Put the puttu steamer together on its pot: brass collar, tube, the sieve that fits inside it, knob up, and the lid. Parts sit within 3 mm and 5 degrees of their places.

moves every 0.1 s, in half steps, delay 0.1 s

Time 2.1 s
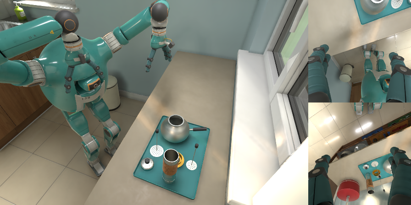C542 R430608403500600500570500571126t500425646i512574647m488574647e367566366 L506612450500600500431500428126t500575645i512426647m488426647e507572522

hold
B501500504
B503502514
B506503527
B509505539
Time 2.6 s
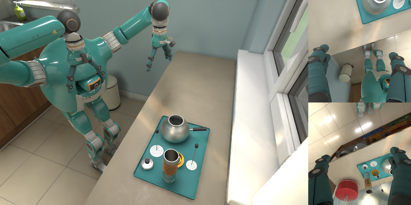C542 R433608404500600500568500573126t500425646i512574647m488574647e370566365 L507612453500600500433500426126t500575645i512426647m488426647e507572524

B511506550
B513508561
B514509568
B515509571
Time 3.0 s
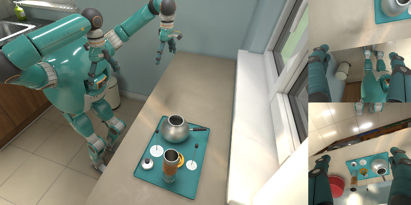C542 R452608412500600500555500584126t500425646i512574647m488574647e393566363 L517612472500600500446500416126t500575645i512426647m488426647e505572541

B516509574
B515509573
B515509571
B514509564
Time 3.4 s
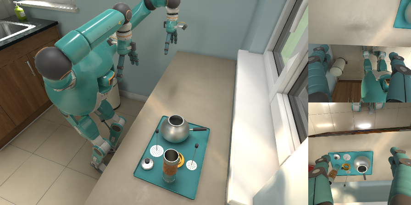C542 R474608427500600500535500594126t500425646i512574647m488574647e428566367 L524612501500600500466500406126t500575645i512426647m488426647e497572565

B512508557
B510506547
B507504536
B505502523
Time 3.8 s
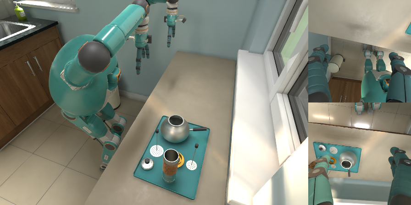C542 R488608442500600500519500598126t500425646i512574647m488574647e455566375 L526612523500600500482500402126t500575645i512426647m488426647e487572583

B502501510
hold
hold
hold
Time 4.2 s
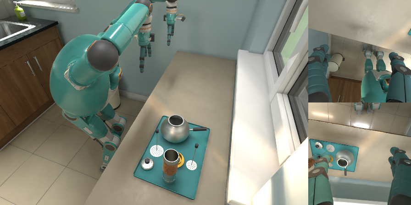C542 R490608445500600500516500599126t500425646i512574647m488574647e461566378 L525612527500600500485500401126t500575645i512426647m488426647e484572587

hold
hold
R511510484500498500500t500507500i500493500m500493500
R524522467500496500500t500512500i500488500m500488500
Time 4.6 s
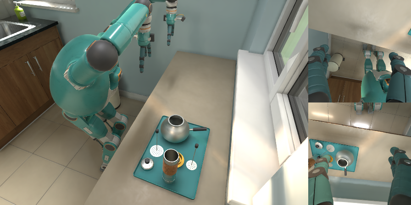C542 R490608444500600500516500599126t500425646i512573647m488573647e460566378 L525612527500600500485500401126t500575645i512426647m488426647e484572586

R539536448500494500500t500511500i500489500m500489500
R549546434500492500500t500509499i500490499m500490499
R554550427500492500500t500507500i500489500m500489500
R554548427500492500500t500506500i500490500m500490500e490534467
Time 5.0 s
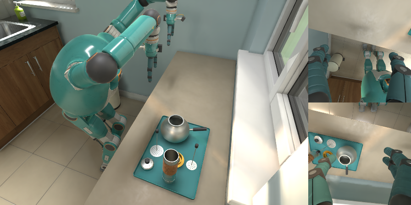C542 R499617432500600500511500599102t500439646i512558647m488558647e460572371 L525612527500600500485500401126t500575645i512426647m488426647e484572586

R554548427500492500500t500506500i500495500m500495500e491530473
R554548427500492498500t500507500i500497500m500497500e493532475
R552548427500492498500t500498500i500498500m500498500e496532478
R551548424500492500500t500498500e494528481
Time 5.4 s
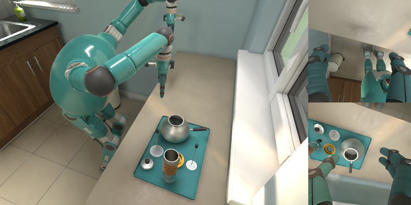C542 R511627416500600500505500600087t500447646i512551647m488551647e459580365 L525612527501600500485500401126t500575645i512426647m488426647e484572586

R544546421500492500500t500501500i500500499m500500499
R539544416500492498500t500506500i500496500m500496500
R532540411500490498500t500504500i500499500m500499500
R528538407498490498500i500501500m500501500
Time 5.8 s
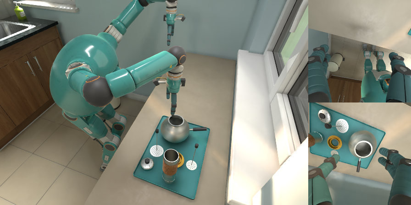C542 R521638397500600501498499600084t500448646i512549646m488549646e457587360 L525612527500600500485500401126t500575645i512426647m488426647e484572586

R520536407498492498500
R514538410500492500500i500501500m500501500
R509554417500492500500e483518485
R507570430500492498500e487522486
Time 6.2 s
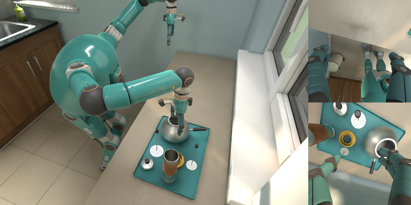C542 R525646377500600500491500600084t500448646i512550646m488550646e454592356 L525612527500600500485500401126t500575645i512426647m488426647e484572586

R504584446500492498500e496526489
R503594461500492500500e501528492
R504598475500492500500
R501596486498492500500
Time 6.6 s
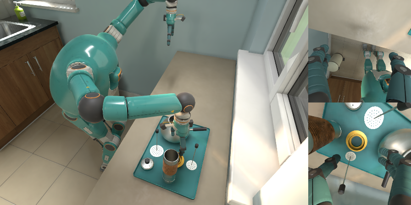C542 R526666366499600500485499599084t500448646i512550646m488550646e453598354 L525612527500600500485500401126t500575645i512426647m488426647e484572586

R501578494498494498500
R500556498500498498500
R500530500
hold
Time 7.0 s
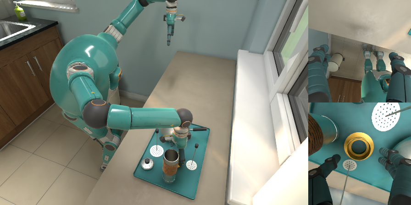C542 R526681365500600500481500598084t500448646i512550646m488550646e454604353 L525612527500600500485500401126t500575645i512426647m488426647e484572586

hold
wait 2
R497506496t500505499i500496500m500496500
R493514495i500495500m500495500
R493520497i500495500m500495500
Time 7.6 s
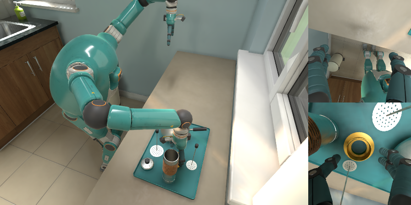C542 R526682364500600500482500598083t500450646i512549647m488549647e454605353 L525612527500600500485500401126t500575645i512426647m488426647e484572586

R498522498t500502500
R498522498t500502500i500498500m500498500
R500518500t500500501i500497500m500497500
R500510500t500501500i500499500m500499500
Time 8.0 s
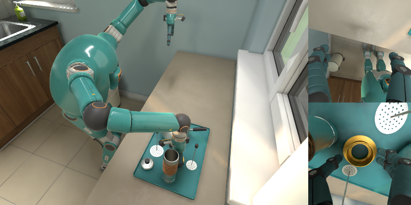C542 R525687364500600500482500598074t500454645i512545646m488545646e454606353 L525612527500600500485500401126t500575645i512426647m488426647e484572586

R500504500t500501500
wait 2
Rt500504500i500496500m500496500
Rt500505500i500495500m500495500
Rt500505500i500495500m500495500
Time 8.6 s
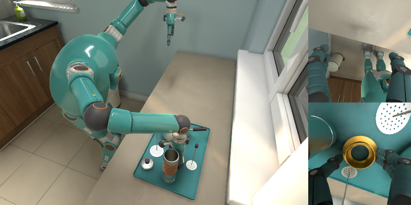C542 R525688364500600500482500598070t500456645i512543646m488543646e455607353 L525612527500600500485500401126t500575645i512426647m488426647e484572586

Rt500505500i500495500m500495500
Rt500505500i500495500m500495500
Rt500505500i500495500m500495500
Rt500505500i500495500m500495500
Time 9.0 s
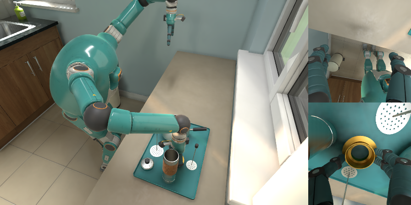C542 R525688364500600500482500598058t500462645i512537647m488537647e455607353 L525612527500600500485500401126t500575645i512426647m488426647e484572586

Rt500501500i500499500m500499500
Rt500504500i500497500m500497500
Rt500509499i500494499m500494499
R500496500t500512498i500491499m500492499
R500480500
R500458502t500512498i500490499m500490499e494480499
R502430510e492470503
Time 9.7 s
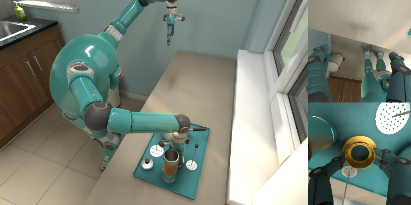C542 R525686364500600500482500598054t500465645i512536647m488535647e454606353 L525612526500600500485500401126t500575645i512426647m488426647e484572586

R503408518i500490498e491464504
R506404533m500491498e501470508
R513400550e513470514
R513418563e520472519
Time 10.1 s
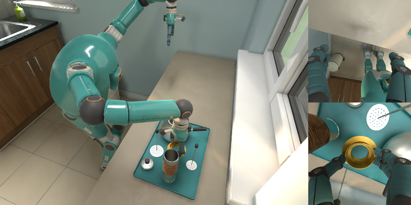C542 R526668368501600500482500598053t500464645i512535647m488534647e453599354 L525612526500600500485500401126t500575645i512426647m488426647e484572586

R515426572e527472524
R519432584e536474530
R520446590e543480535
R520470596e546484538
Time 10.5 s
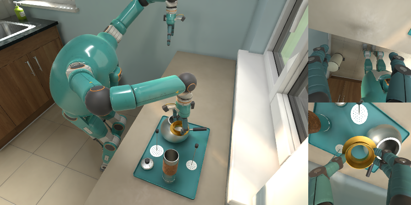C542 R529651384500600500482500598053t500464645i512535647m488534647e459593359 L525612526500600500485500401126t500575645i512426647m488426647e484572586

R520492596e546492538
R515516572e536498530
R510530541e523508516
R503524518
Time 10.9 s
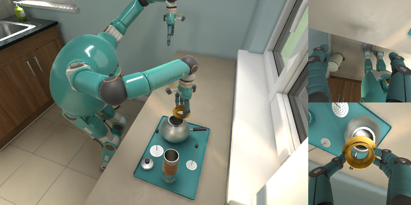C542 R533648403500600500482501598053t500464645i512535647m488534647e468591367 L525612527500600500485500401126t500575645i512426647m488426647e484572586

R501508504502498500500
hold
hold
R485512495
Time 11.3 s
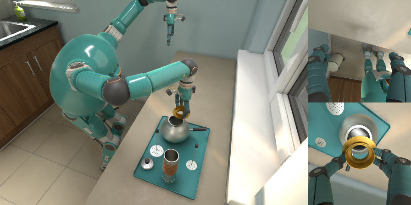C542 R534651405500600500481500598053t500464645i512535647m488534647e469592367 L525612526500600500485500401126t500575645i512426647m488426647e484572586

R472526491500500502500
R474534491
R485538495500500502500
R493532497
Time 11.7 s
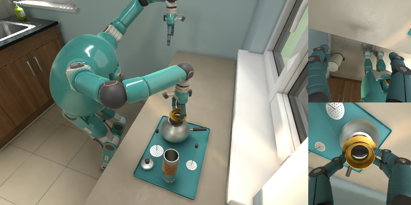C542 R530656404499600500481499598053t500464645i512535647m488534646e467594364 L525612526500600500485500401126t500575645i512426647m488426647e484572586

R498524498
R500518500
R500516500
R500510500
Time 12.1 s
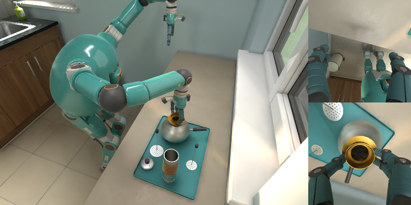C542 R529662404499600501481499598053t500464645i512535647m488534646e467596363 L525612527500600500485500401126t500575645i512426647m488426647e484572586

R500504500
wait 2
Rt500506499i500495499m500495499
R500498500t500499500i500500501m500499500
Rt500498500i500501500m500501500
R500498500t500498500i500503500m500503500
R500496500t500497500i500504500m500504500
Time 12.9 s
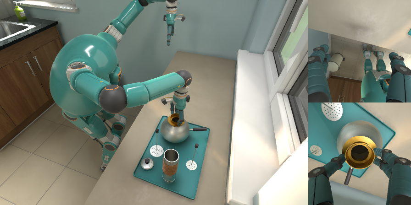C542 R529663404499600501481499598057t500462646i512537647m488535647e467597363 L525612527500600500485500401126t500575645i512426647m488426647e484572586

R502492500t500492500i500508500m500509500
R500478498t500490500i500509500m500510500
R499460494t500493500e492480501
R495444470e479472494
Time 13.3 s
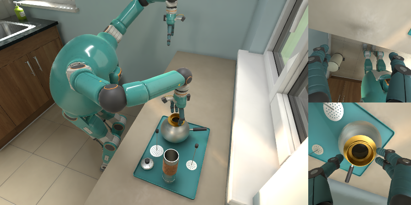C542 R529660403499600501481499598074t500454646i512545647m488544647e466596363 L525612527500600500485500401126t500575645i512426647m488426647e484572586

R488438445
R485442428
R483456416
R482460412
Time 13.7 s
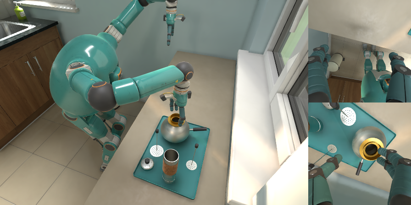C542 R526647391499600501481499598077t500452646i512547647m488547646e460592360 L525612527500600500485500401126t500575645i512426647m488426647e484572586

R481462410500500498500
R481466408
R481472408e467496486
R483478406e472496489
